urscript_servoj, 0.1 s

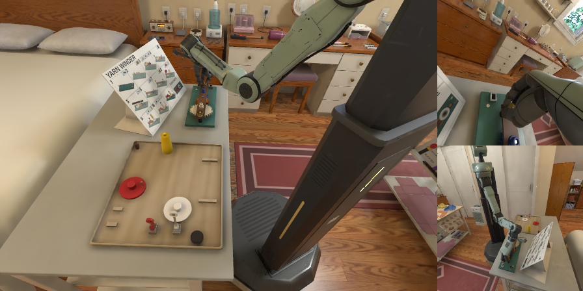R joints -22 26 80 -36 -95 72, 679 112 77, 1 1 -100, 54 -84 0, 9, tips 23 42 148, 30 62 146, 4 78 150, -13 52 68. Torso joints 633. Base. Camera -282 526 630, 62 -35 -70, -45 -89 5
servoj([-0.3768, 0.4553, 1.3921, -0.6350, -1.6643, 1.2596])
rq_move(236)
set_thumb([0.023, 0.042, 0.148])
set_index([0.030, 0.062, 0.146])
set_middle([0.004, 0.078, 0.150])
set_ring([-0.013, 0.052, 0.068])
set_torso([0.633])
set_base([0.000, 0.000, 0.0000])

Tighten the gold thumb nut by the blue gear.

servoj([-0.3765, 0.4507, 1.4006, -0.6349, -1.6788, 1.2539])
rq_move(255)
set_thumb([0.022, 0.068, 0.137])
set_index([0.028, 0.056, 0.144])
set_middle([0.006, 0.054, 0.139])
set_ring([-0.013, 0.052, 0.067])
set_base([0.000, 0.000, 0.0001])
